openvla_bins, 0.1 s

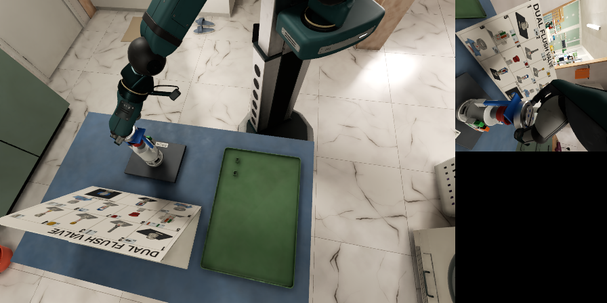R -287 -58 592, -43 18 89, -37 86 -35, 36, tips 15 11 124, 15 81 125, 7 43 74. Base. Camera 1582, -7 -40 -91

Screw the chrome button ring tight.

128 128 128 131 114 125 88 128 125 128 128 127 128 128 128 128 128 128 128
